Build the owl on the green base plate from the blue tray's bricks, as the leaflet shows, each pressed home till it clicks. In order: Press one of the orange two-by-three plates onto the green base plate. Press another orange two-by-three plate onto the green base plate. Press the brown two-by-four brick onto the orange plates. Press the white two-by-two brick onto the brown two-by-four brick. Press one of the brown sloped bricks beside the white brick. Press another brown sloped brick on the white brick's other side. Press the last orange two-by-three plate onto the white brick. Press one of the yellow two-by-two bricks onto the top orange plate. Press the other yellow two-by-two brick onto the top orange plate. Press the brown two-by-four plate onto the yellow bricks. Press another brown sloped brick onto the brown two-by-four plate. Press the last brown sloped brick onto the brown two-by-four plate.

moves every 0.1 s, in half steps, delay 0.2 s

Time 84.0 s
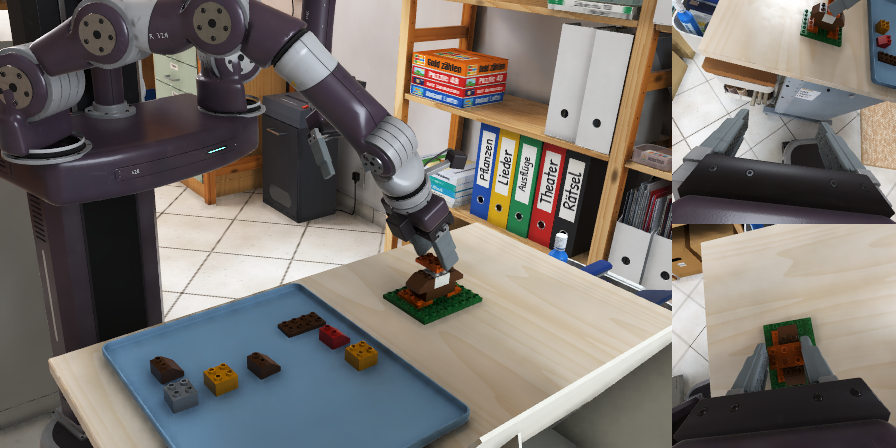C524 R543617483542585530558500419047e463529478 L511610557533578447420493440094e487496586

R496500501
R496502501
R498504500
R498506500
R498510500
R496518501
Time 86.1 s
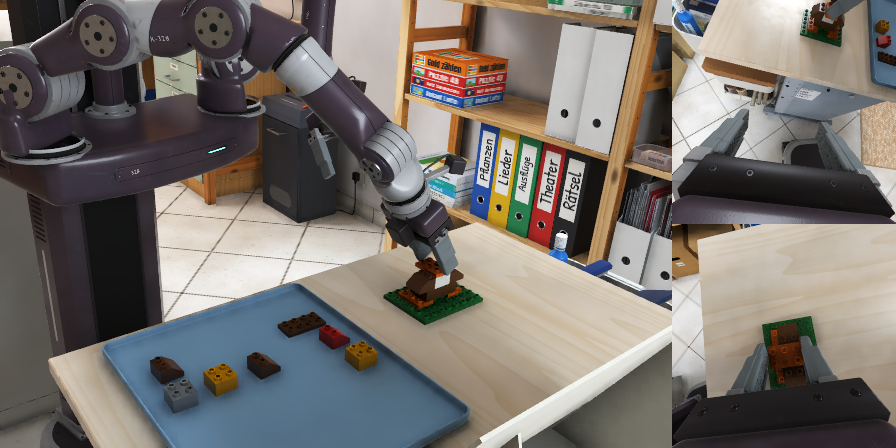C524 R543619483543585530558499419047e463531478 L511610557533578447420493440094e487496586

hold
hold
hold
R485490490
R464480474
R442476455500500502500
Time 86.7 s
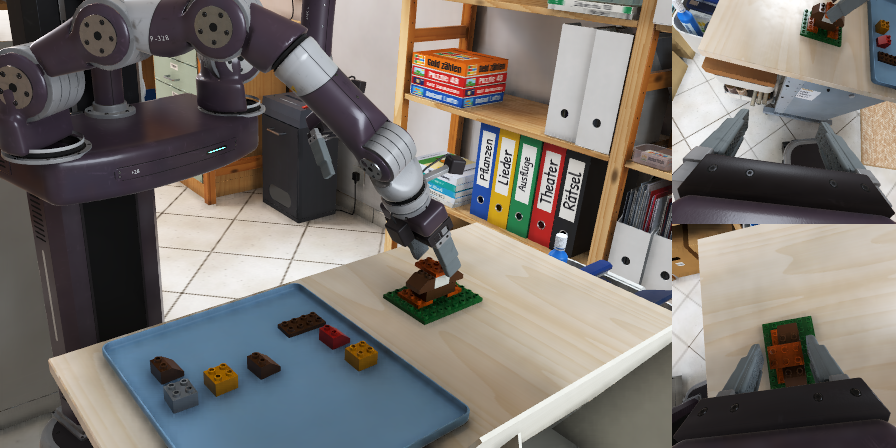C524 R541618481543585530558499419061e463529478 L511610557533578447420493440094e487496586

R422482441500500502484
R413490432
R411494431
R413496430500498502500
R411498431
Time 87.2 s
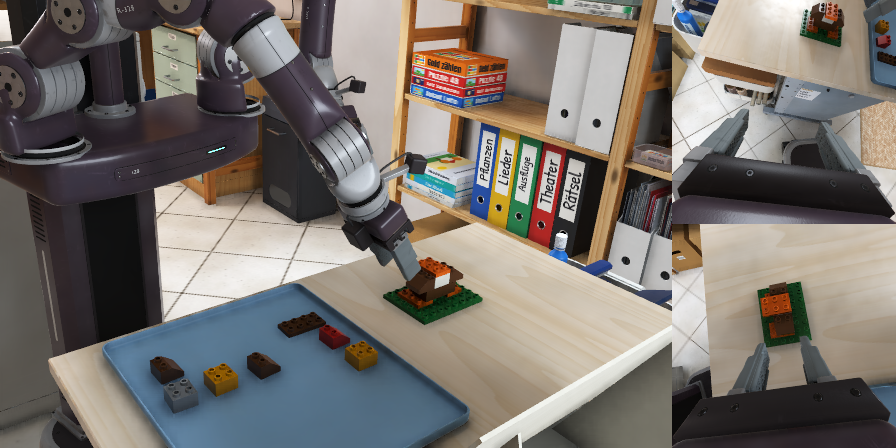C524 R520614464543585530558499419045e452518468 L511610557533578447420493440094e487496586

R411500431498498502500
R411500431
R411500431
R411500431500498502500
R411504431
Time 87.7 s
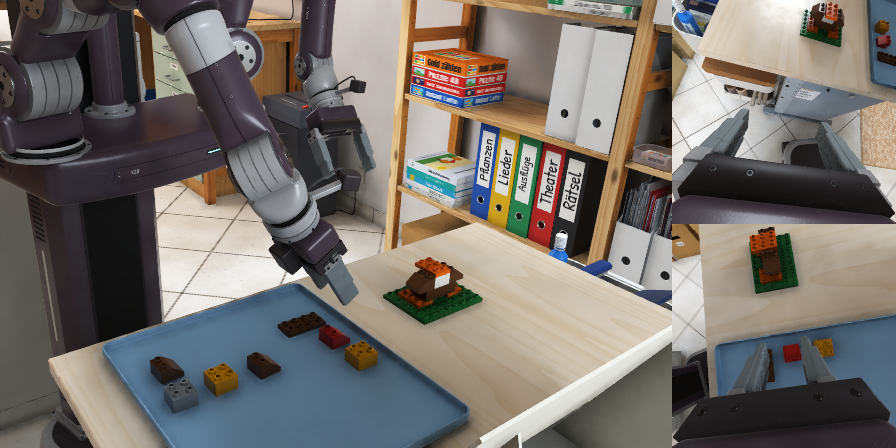C524 R496614445542586530559499419045e439512457 L511610557533578447420493440094e488496586

R411510431
R417518436498498502500
R424526443
R442532455
R458534469
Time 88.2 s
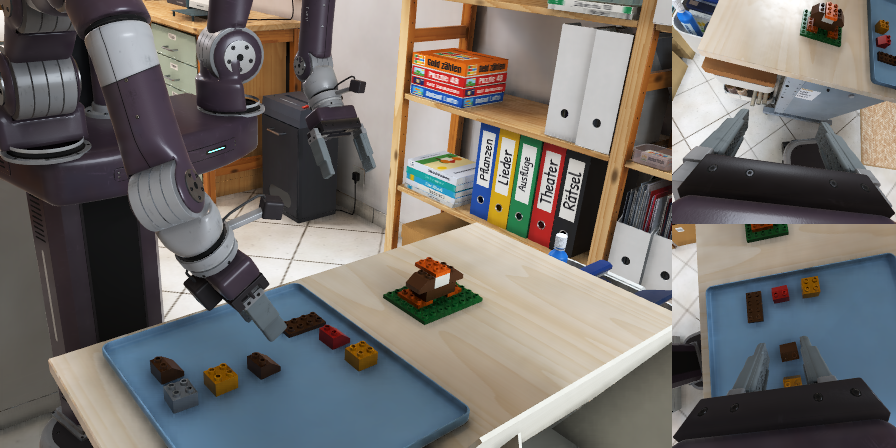C524 R476618429541586530560499420045e427514445 L510610557533578447420493440094e488496586

R476524483
hold
R498500500
hold
hold
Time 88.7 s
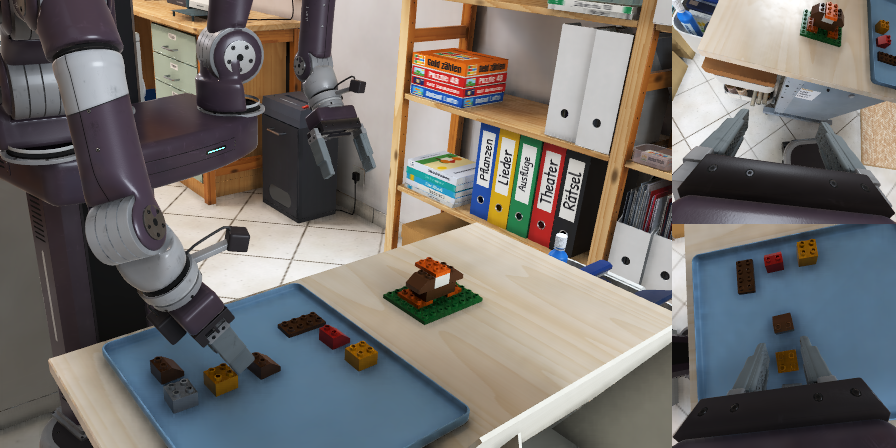C524 R471624424540586530560500420045e425518441 L511610557533578447420493440094e488496586

R496508501
R496522501498500502500
R498526500
R498522500
R498512500498500500500
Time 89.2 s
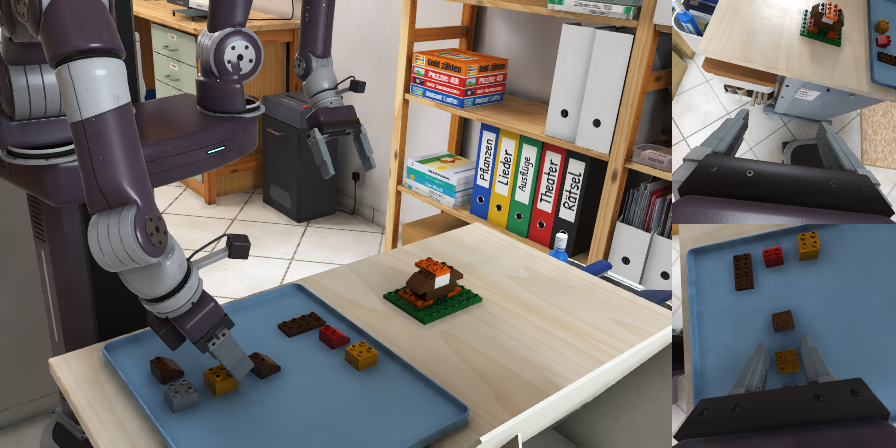C524 R471628424539587530560500420045e426521440 L510610557533578447420493440094e488496586

R498506500
hold
hold
R498498502500500500460
R498498502500500500460
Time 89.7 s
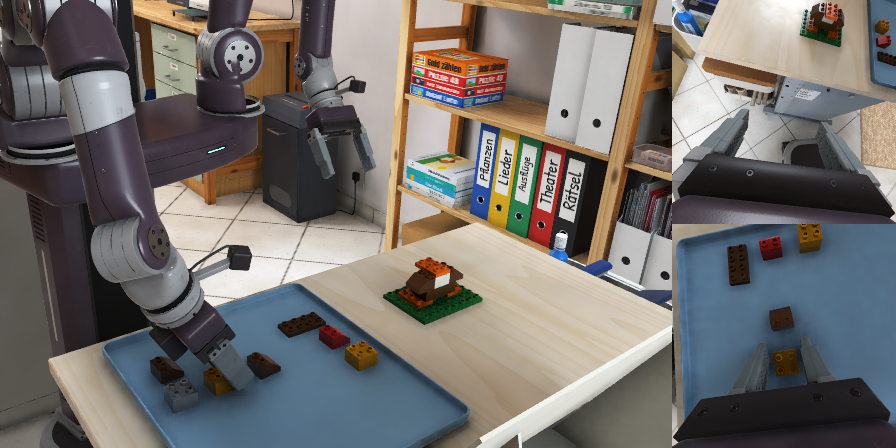C524 R471630424539587529561500420045e427522439 L511610557533578447420493440094e488496586

R498498500500500500490
R498498500500500500490
R498498500500500500490
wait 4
R502470504
R509442509
R529430525
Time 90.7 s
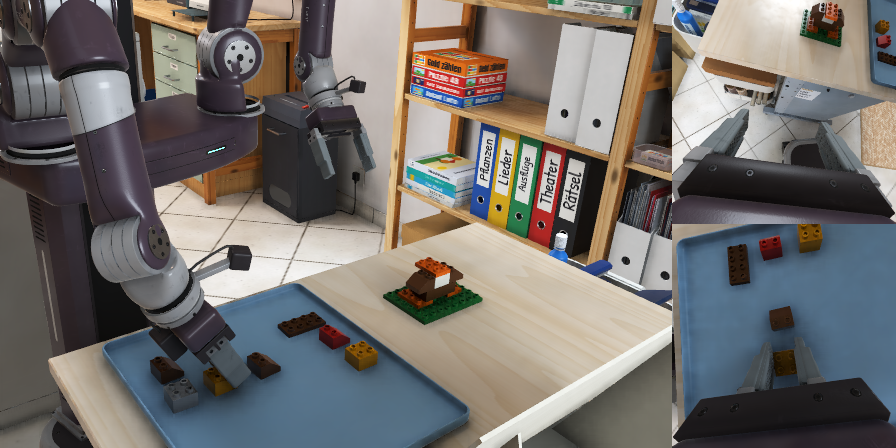C524 R470629424539587529560500420030e426520440 L511610557533578447420493440094e488496586

R552432542500500500500
R569448554
R578466561
R581480564502502498500
R583490564
